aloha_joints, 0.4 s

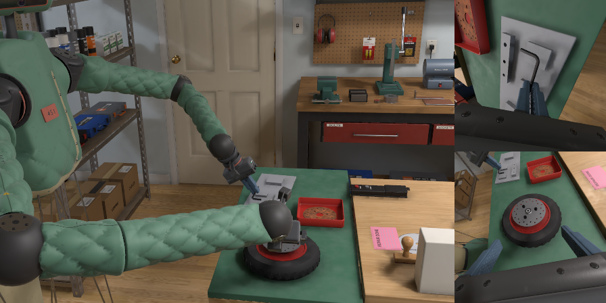R joints 71 59 -83 94 -57 54 -67, 811 -277 151, 7 74 -67, 100 -10 0, 110. L joints 63 52 -87 118 -147 76 -25, 735 222 42, 53 10 -84, -84 19 -51, 4. Torso joints 811. Base. Camera 798 -1341 809, -9 93 -37, 100 9 -4
[1.092, 0.900, -1.527, 2.052, -2.573, 1.326, -0.441, 0.04, 1.238, 1.030, -1.457, 1.646, -0.993, 0.935, -1.172, 1.00, 0.811, 0.000, 0.000, 0.000]

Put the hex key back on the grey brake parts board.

[1.090, 0.900, -1.527, 2.051, -2.573, 1.324, -0.439, 0.00, 1.239, 1.029, -1.457, 1.647, -0.994, 0.935, -1.170, 1.00, 0.811, 0.000, 0.000, 0.000]
